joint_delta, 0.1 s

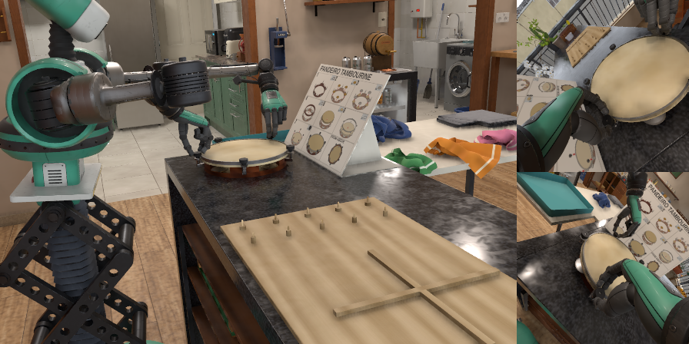R joints 102 20 -99 127 51 -79 91, 350 84 68, 4 2 -100, 92 39 4, 20, tips 14 28 124, 23 61 124, 7 64 125, -10 43 56, -22 42 51. L joints 90 33 -83 47 123 -84 -81, 600 199 70, -1 -4 -100, 4 100 -4, 19, tips 14 -28 124, 23 -64 125, 6 -61 124, -10 -43 56, -22 -42 51. Torso joints 281. Base. Camera 258 -1365 444, 18 94 -30, 98 -20 -6

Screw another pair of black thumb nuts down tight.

R502547497507511599364504t500498500i500504500m500504500r500499500l501500500 L501600480675463656714505t500503500i500496500m500496500r500500500l501500500 B500500500
